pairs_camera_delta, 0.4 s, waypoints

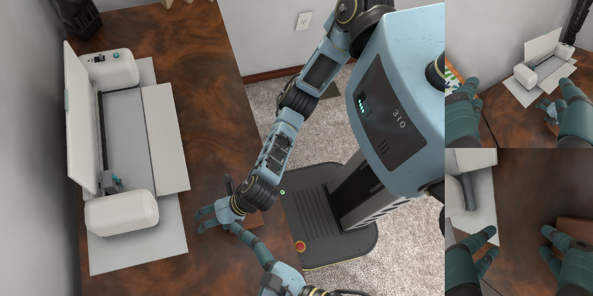R -27 203 932, -51 46 73, 83 3 55, 64, tips 19 -40 131, 19 40 131, -19 40 131, -19 -40 131. L 3 196 542, -80 -15 58, 45 -79 41, 112, tips 19 66 131, 19 -66 131, -19 -66 131, -19 66 131. Camera 972, 0 -42 -91

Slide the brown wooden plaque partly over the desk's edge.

R: position x=+57 y=-14 z=+5 rotation rx=-0.9 ry=-2.6 rz=+1.2 grip=+1 thumb thumb_x=+0 thumb_y=+1 thumb_z=+0 index index_x=+0 index_y=+0 index_z=+0 middle middle_x=+0 middle_y=+0 middle_z=+0 ring ring_x=+0 ring_y=+0 ring_z=+0 | L: position x=+0 y=+0 z=+0 rotation rx=-0.1 ry=-0.1 rz=+0.0
